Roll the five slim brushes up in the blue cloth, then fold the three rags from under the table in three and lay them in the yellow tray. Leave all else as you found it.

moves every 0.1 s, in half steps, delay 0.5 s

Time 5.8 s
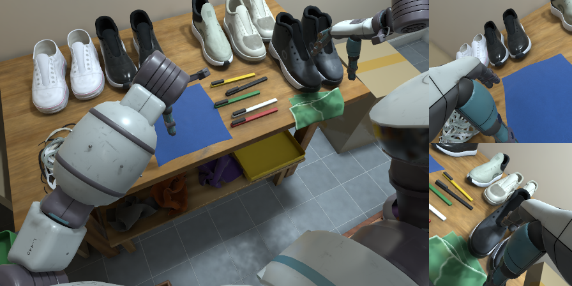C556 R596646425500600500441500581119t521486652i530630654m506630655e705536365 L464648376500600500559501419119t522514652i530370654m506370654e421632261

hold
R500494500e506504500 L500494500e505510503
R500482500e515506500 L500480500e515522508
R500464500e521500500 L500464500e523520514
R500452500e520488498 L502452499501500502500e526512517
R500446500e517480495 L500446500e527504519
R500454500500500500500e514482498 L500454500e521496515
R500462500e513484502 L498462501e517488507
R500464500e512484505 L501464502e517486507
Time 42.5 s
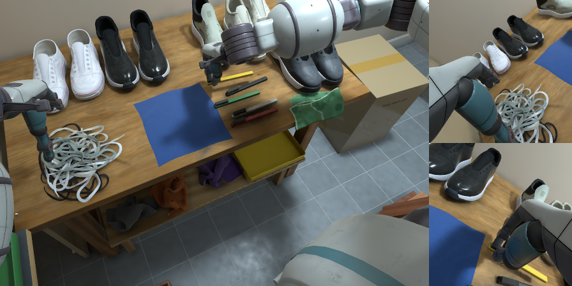C556 R503663427498600505466495594006t522544653i530571654m506571655e626595421 L410628348499600500519500402119t522514652i530370654m506370654e427615218

R462500451e451502498
R459500446500496500500e446506495
R459500446e446508493
R459498447500498500500e443506492
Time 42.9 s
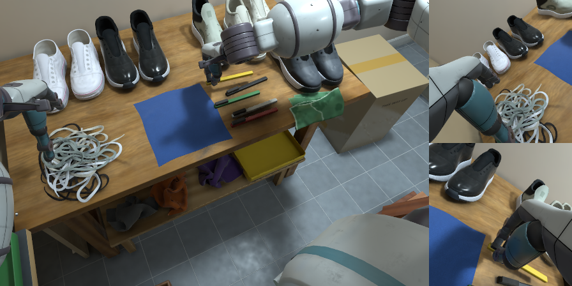C556 R502663426498600505466495594006t522544653i530571654m506571655e625596421 L410628348499600500519500402119t522514652i530370654m506370654e427615218

R459500446500496500500e443508490
R459500446e445508489
R459500446500496500500e444508487
R459500446e444508486
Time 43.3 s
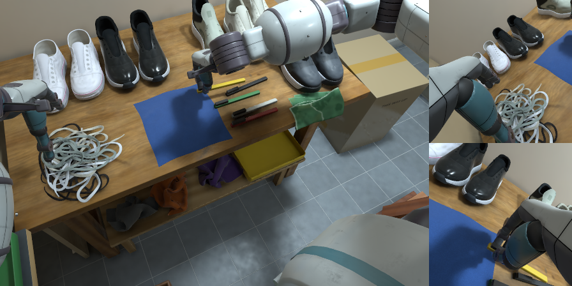C556 R493663415498600505464495593006t522544653i530571654m506571655e613597420 L410628348499600500519500402119t522514652i530370654m506370654e427615218

R459500446500498500500e441506484
R459500446500496500500
R459502447
R459500447500498500500
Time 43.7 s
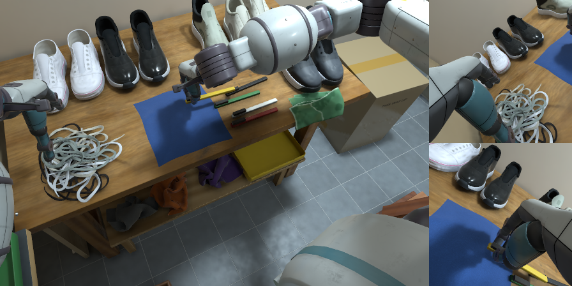C556 R485663405498600505462495593006t522544653i530571654m506571655e604598419 L410628348499600499519500402119t522514652i530370654m506370654e427615218

R459504447500498500500e446506479
R466520456500496500500
R476536470
R489542484
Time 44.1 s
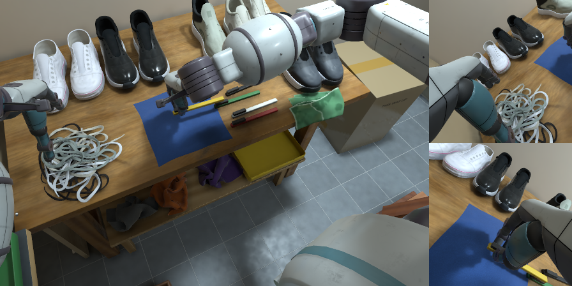C556 R475663392498600505460495591006t522544653i530571654m506571655e589601415 L410628348499600499519500402119t522514652i530370654m506370654e427615218

R496532495
R502518499
R502506499
L500500500
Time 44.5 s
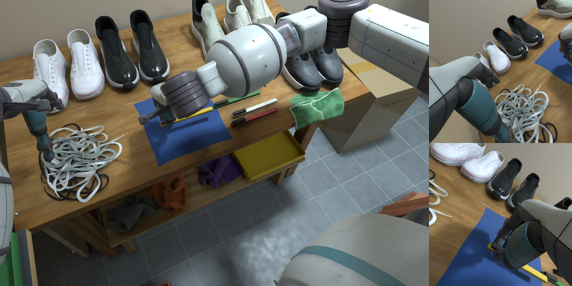C556 R467666382498600505458495591006t522544653i530571654m506571655e579604410 L410628348499600500519500402119t522514652i530370654m506370654e427615218

hold
Rt501509497i500494498m500496498
Rt500503499i500498499m500499499
Rt500499500i500501500m500501500
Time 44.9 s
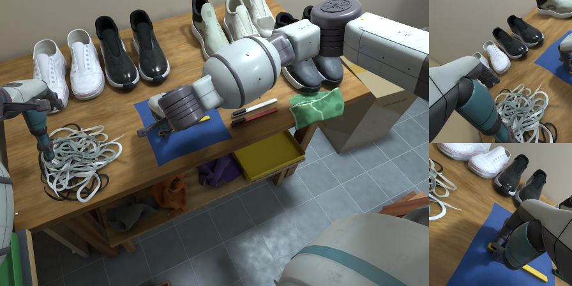C556 R466672381498600505458495591006t522544653i530571654m506571655e579607409 L410628348499600500519500402119t522514652i530370654m506370654e427615218

hold
Ri500501500m500501500
Rt500499500i500501500m500501500
Rt500497500i500503500m500503500
Rt500494500i500506500m500507500
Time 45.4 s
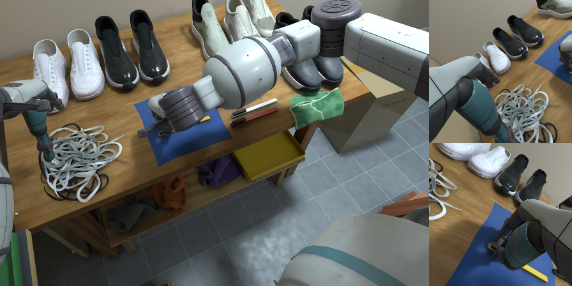C556 R466672381498600505458495591008t522543653i530571654m506571654e579607409 L410628348499600500519500402119t522514652i530370654m506370654e427615218

Rm500506500
Rt500498500
hold
hold
hold
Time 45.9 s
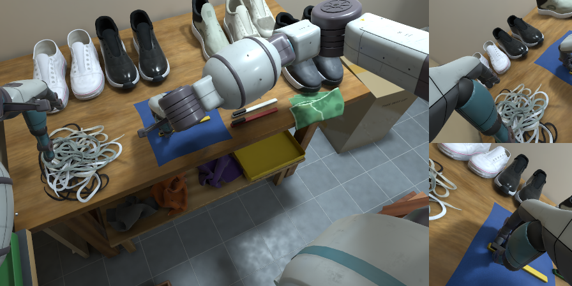C556 R466672381498600505458495591013t522540653i530574654m506574655e579607409 L410628348499600500519500402119t522514652i530370654m506370654e427615218

hold
R500482500e497486503
R501466502e500476508
R512452511e512472513
R528456523e531474520
R542470535500498500500e551478524
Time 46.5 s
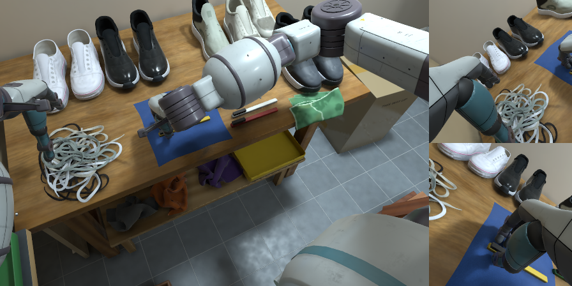C556 R466672381498600505458495591021t522537653i530579654m506579655e579607409 L410628348499600500519500402119t522514652i530370654m506370654e427615218

R553490545e566488526
R556500548500498500500e572492524
R558502547e574490524
R556500548500498500500
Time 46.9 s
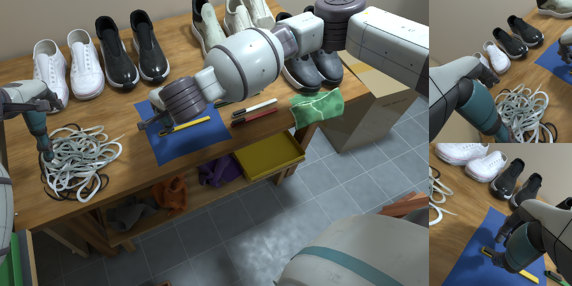C556 R469663383498600505458495591021t522537653i530579654m506579655e582601412 L410628348499600500519500402119t522514652i530370654m506370654e427615218

R558502547499498498500
R558502547499498498500e575490515
R559500549500498500500e577486513
R556500548500498500500e576486511
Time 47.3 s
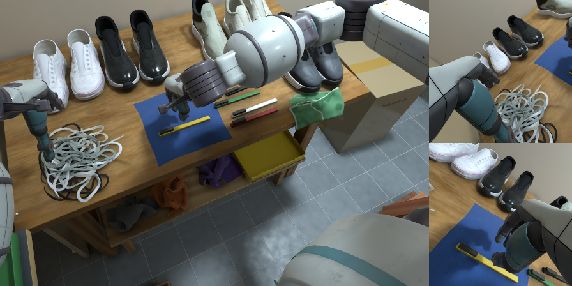C556 R481662393497600505457494590021t522537653i530579654m506579655e597599417 L410628348499600500519500402119t522514652i530370654m506370654e427615218

R558502547500498500500e575490507
R556500548500498500500e576490504
R556500548498498501500e578488502
R556500548499498498500e575488500
